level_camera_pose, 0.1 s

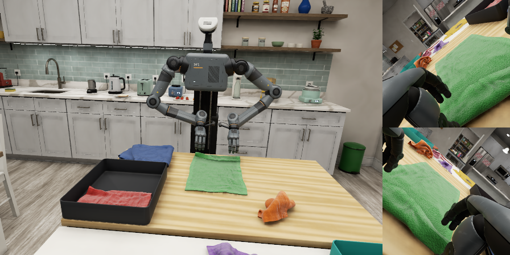R 85 547 1430, -2 98 -20, -7 -20 -98, 56, tips 17 5 124, 26 76 125, 6 78 125, -15 77 121. L 268 546 1395, -1 98 -22, 8 22 97, 45, tips 17 -15 124, 26 -76 125, 6 -77 125, -15 -75 121. Base. Camera 1388, 1 28 96, 100 -3 0
R521637607498598480493480402056t500500500i500500500m500500500r500500500 L567637599499598478508522597045t500500500i500500500m500500500r500500500 B500500500

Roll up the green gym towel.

R521638607498598482493482402041t500512500i500495500m500495500r500495500 L567638598499598480508520598037t500496500i500505500m500505500r500504500
